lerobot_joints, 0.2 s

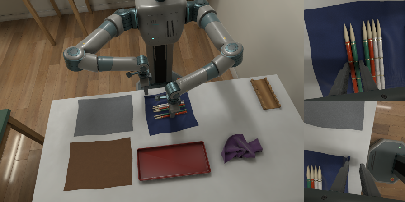R joints 102 39 -107 133 -90 76 4, 439 -154 903, 0 0 -100, -100 2 0, 30. L joints 96 12 -107 89 97 -75 -9, 612 -12 874, 0 0 -100, -100 -9 0, 28. Torso joints 666. Base. Camera 1136 -133 1934, -51 1 -86, 11 99 -6
{"right_j1.pos": 101.7, "right_j2.pos": 38.5, "right_j3.pos": -107.5, "right_j4.pos": 133.1, "right_j5.pos": -90.4, "right_j6.pos": 76.3, "right_j7.pos": 4.2, "right_grip.pos": 23, "left_j1.pos": 96.4, "left_j2.pos": 11.7, "left_j3.pos": -106.6, "left_j4.pos": 89.0, "left_j5.pos": 96.6, "left_j6.pos": -74.9, "left_j7.pos": -9.4, "left_grip.pos": 22, "t1.pos": 666.1, "forward.pos": 0.0, "left.pos": 0.0, "turn_left.pos": 0.0}

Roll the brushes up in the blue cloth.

{"right_j1.pos": 101.7, "right_j2.pos": 38.5, "right_j3.pos": -107.5, "right_j4.pos": 133.1, "right_j5.pos": -90.4, "right_j6.pos": 76.3, "right_j7.pos": 4.2, "right_grip.pos": 23, "left_j1.pos": 96.5, "left_j2.pos": 11.8, "left_j3.pos": -106.6, "left_j4.pos": 89.7, "left_j5.pos": 96.5, "left_j6.pos": -74.9, "left_j7.pos": -8.7, "left_grip.pos": 20, "t1.pos": 666.1, "forward.pos": 0.0, "left.pos": -0.1, "turn_left.pos": 0.0}
